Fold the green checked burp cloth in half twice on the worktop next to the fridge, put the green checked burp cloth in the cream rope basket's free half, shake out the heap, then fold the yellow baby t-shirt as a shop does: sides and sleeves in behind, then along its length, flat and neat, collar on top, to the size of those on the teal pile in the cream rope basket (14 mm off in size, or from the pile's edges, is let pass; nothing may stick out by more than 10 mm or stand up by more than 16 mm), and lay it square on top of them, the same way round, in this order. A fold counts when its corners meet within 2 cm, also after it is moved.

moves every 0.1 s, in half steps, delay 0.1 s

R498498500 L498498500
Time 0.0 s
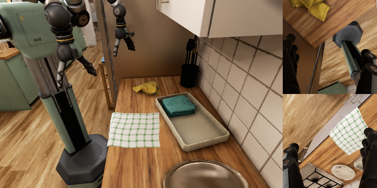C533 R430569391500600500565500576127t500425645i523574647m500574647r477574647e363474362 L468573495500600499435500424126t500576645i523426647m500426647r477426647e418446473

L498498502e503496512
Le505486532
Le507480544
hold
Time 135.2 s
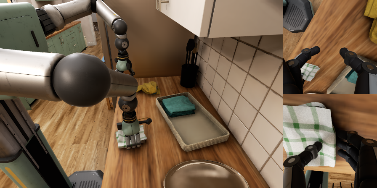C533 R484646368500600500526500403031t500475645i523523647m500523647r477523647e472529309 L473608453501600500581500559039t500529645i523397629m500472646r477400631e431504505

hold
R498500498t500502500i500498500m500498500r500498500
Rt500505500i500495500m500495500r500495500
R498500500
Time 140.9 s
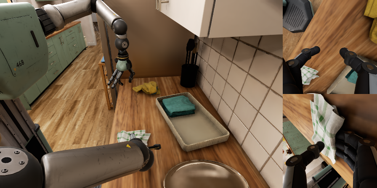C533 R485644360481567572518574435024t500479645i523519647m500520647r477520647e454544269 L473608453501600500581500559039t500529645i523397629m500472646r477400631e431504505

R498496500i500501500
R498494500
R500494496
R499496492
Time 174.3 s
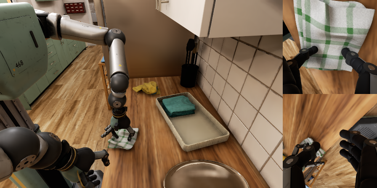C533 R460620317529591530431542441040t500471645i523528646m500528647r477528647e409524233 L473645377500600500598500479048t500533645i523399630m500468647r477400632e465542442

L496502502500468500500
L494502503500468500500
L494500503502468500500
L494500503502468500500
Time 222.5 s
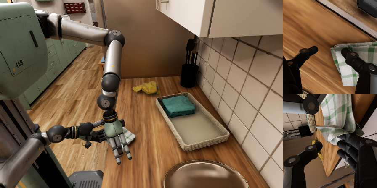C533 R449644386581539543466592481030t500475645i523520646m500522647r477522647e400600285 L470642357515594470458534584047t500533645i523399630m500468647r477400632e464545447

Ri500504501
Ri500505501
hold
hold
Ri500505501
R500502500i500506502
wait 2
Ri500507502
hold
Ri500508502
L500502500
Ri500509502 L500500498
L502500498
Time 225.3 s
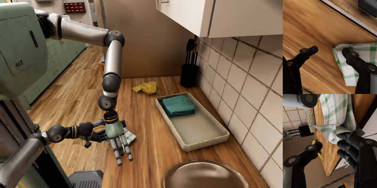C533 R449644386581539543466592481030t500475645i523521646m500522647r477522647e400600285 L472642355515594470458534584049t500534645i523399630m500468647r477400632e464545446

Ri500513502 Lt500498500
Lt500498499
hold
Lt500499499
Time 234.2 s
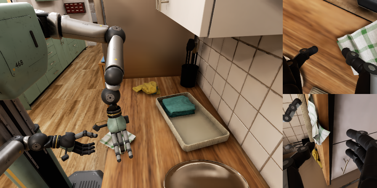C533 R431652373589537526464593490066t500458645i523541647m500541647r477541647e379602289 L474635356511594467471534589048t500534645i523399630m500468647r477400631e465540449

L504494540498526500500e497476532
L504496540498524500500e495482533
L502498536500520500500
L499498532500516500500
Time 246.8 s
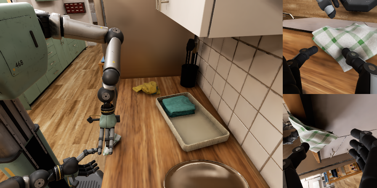C533 R434668359574530560476595482083t500448645i523549647m500548647r477549646e387592268 L459643368500594467498533594048t500534645i523399630m500468647r477400631e461544460

R516534482502482498500
R515532486502484498500t500502500
R513528491500486498500i500499500r500499500 L498500502
R511520495500488500500
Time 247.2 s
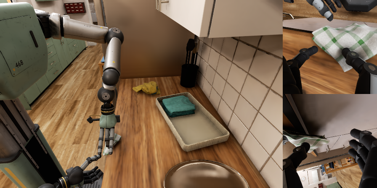C533 R438675356567528569481596480081t500449645i523548647m500548647r477548647e392591267 L459643368500594467498533594048t500534645i523399630m500468647r477400631e461544460

R506514497500492500500r500500499
R504508498500496500500t500501500r500501500
R500504500500498500500r500501500
L498502500
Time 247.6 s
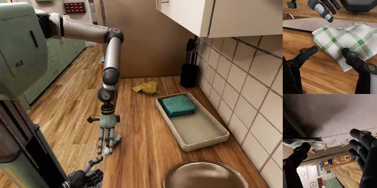C533 R439678355563528572482596479081t500450645i523547647m500548647r477548646e394591267 L459643368500594466498534594048t500534645i523399630m500468647r477400631e461544460

hold
L498500500
Lt500501500
L500500502
L504500502
L508500501
L512500501
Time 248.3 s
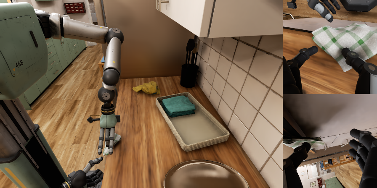C533 R439678355563528573482596479080t500450645i523547647m500548647r477548646e394591268 L459643368500594466498534594048t500533645i523399630m500468647r477400631e461544460

L516500500
L518500500
L516500502
L516502502
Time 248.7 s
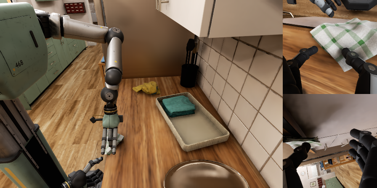C533 R439678355563528573482596479080t500450645i523547647m500548647r477548646e394591268 L463643368500594466498534594048t500533645i523399630m500468647r477400631e461544460

L516502502
L518500500t500502500
L516500500
L516500500
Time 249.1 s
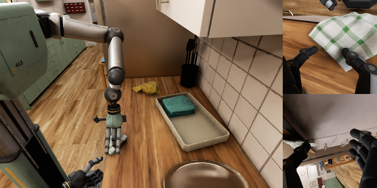C533 R439678355563528573482596479080t500450645i523547647m500548647r477548646e394591268 L467643368500594466498534594047t500533645i523399630m500468647r477400631e462543460

L518500502
L518502502
L516500502
L516500502
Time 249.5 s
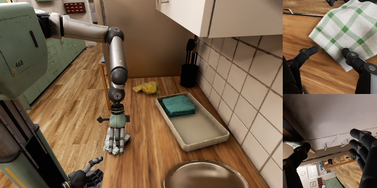C533 R439678355563528573482596479080t500450645i523547647m500548647r477548646e394591268 L471643368500594466498534594047t500533644i523399630m500468647r477400631e462543459

L518500500
L518500500
L516500502t500503501
L514500502
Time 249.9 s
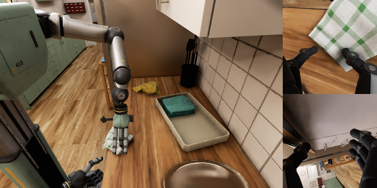C533 R439678355563528573482596479080t500450645i523547647m500548647r477548646e394591268 L474643368500594466498534594048t500533644i523399630m500468647r477400631e462542458

L512502501
L508502501
L504502502
hold
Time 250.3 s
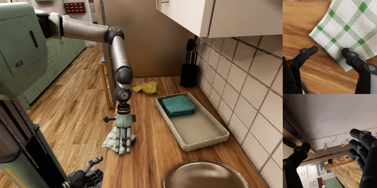C533 R439678355563528573482596479080t500450645i523547647m500548647r477548646e394591268 L477643368500594466498534594048t500533645i523399630m500468647r477400631e462542458

hold
hold
R498496500t500503500i500497500m500497500r500496500 L498494502
R496492500500502500500t500501500i500499500m500499500r500499500 L498486502
R492486501500506500500t500501500r500499500 L498476500498498498500t500501501
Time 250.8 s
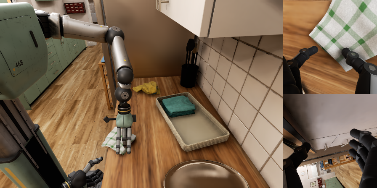C533 R439678355563528573482596479079t500451645i523547647m500547647r477548646e394591267 L478642369500594467498533594049t500534645i523399630m500468647r477400631e463542458

R490482503498508500500t500502500i500498500m500498500r500498500 L498466500t500499500
R488478503498508500500t500501500i500499500m500499500r500499500 L496458502500502498500
R485474506498510500500 L496458504502504498500
R485472508500512500500t500502500i500499500m500499500r500499500 L499460506504506498500
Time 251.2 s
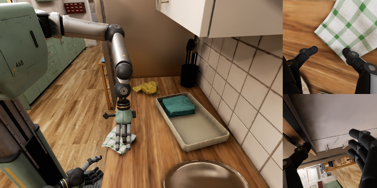C533 R438675355566528569480596479076t500452645i523545647m500546647r477545646e393590266 L478636369501594466498534594049t500535646i523399630m500468647r477400631e463539460

R487470509500512500500t500501500 L499460508506510499500t500499500
R489470511498512502500 L500460514506512497500
R489470513498512502500r500499500 L498464518506512497500e504462504
R491472513500512500500i500499500 L499466524506512497500
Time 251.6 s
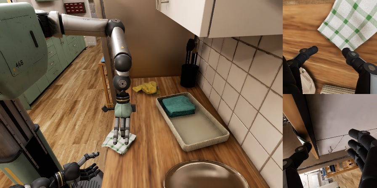C533 R435669356571529564478596480075t500453645i523545647m500545647r477545646e390590265 L478628370501595469504531595049t500534645i523399630m500468647r477400631e464532460

R494474515500512500500 L501466528506512497500
R496474517498512500500t500501500r500499500 L500468534506510497500
R498474516498512500500m500499500 L500470538506510497500
R496476519500512502500 L499472542506512497500
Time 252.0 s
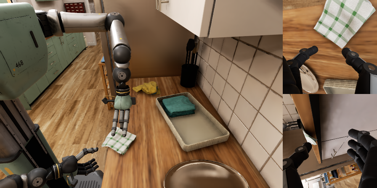C533 R434663359577531556475595481075t500453645i523544647m500545647r477544646e387591265 L478620376500596473514527595048t500534645i523399630m500468647r477400631e464525463

R498476520500510502500 L499476546506512497500
R499476524498510502500 L499478550506512497500
R499478526498512500500e495514525 L500482552506510497500
R499480526498510500500 L500486552506510497500
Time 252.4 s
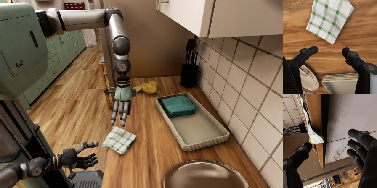C533 R434658364580533550472595483074t500454645i523544647m500544647r477544646e384593268 L479615386500597477523522595048t500534645i523399630m500468647r477400631e461520470

R501480526500510500500 L500490552506510497500
R500484522500508502500 L499494546504508498500
R502488518500506502500 L500496536504506500500
R501492512500504500500 L499498526504504500500e493490513
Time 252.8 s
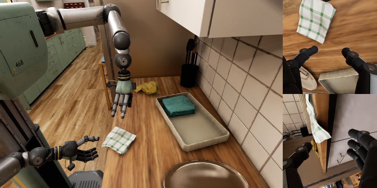C533 R435654369583534544470594484074t500454645i523544647m500544647r477544646e382596274 L479613397501598481530518594048t500534645i523399630m500468647r477400631e458517477

R501494508500504500500 L498498516e495492509
Le498494502
L498498500
L498498498500502500500
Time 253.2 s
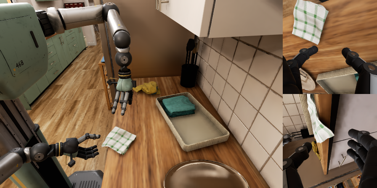C533 R435653371584534541469594485074t500454645i523544647m500544647r477544646e382597276 L479613401501598482532517593048t500534645i523399630m500468647r477400631e457515479

hold
L498500500500500500500
hold
hold
R500500498500496498500t500497500i500504500m500504500r500504500
